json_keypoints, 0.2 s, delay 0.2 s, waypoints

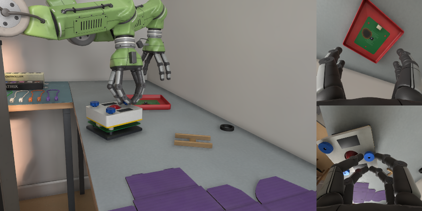R 383 131 93, 15 -15 -98, 69 72 0, 24, tips 18 -20 146, 18 20 146, -18 6 147, -18 -9 146. L 367 454 126, 0 0 -100, -85 53 0, 126, tips 18 73 147, 18 -73 147, -18 -73 147, -18 73 147. Base. Camera 632 -545 270, -22 94 -26, 97 24 4
{"right": {"points": [365.2, 148.6, 210.1, 367.7, 115.0, 92.8, 398.3, 146.9, 92.6], "thumb": [18.5, -20.3, 146.2], "index": [18.4, 19.9, 146.5], "middle": [-18.4, 6.4, 146.6], "ring": [-18.4, -9.1, 146.5]}, "left": {"points": [367.1, 453.9, 246.3, 305.2, 492.1, 126.1, 429.4, 415.3, 126.5], "thumb": [18.2, 73.4, 146.6], "index": [18.4, -72.6, 146.9], "middle": [-18.4, -72.5, 146.6], "ring": [-18.4, 72.8, 146.9]}, "base": [0.0, 0.0, 0.000]}

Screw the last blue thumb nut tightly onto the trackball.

{"right": {"points": [363.5, 140.3, 210.3, 392.7, 120.8, 92.7, 382.2, 170.6, 92.9], "thumb": [18.5, -22.7, 146.3], "index": [18.4, 23.3, 146.5], "middle": [-18.4, 22.2, 146.5], "ring": [-18.4, -21.4, 146.5]}, "left": {"points": [365.7, 453.3, 247.0, 304.7, 491.9, 126.5, 428.8, 414.9, 127.5], "thumb": [18.2, 73.3, 146.6], "index": [18.4, -72.4, 147.1], "middle": [-18.4, -72.4, 146.8], "ring": [-18.4, 72.9, 146.9]}, "base": [0.0, 0.7, -0.001]}
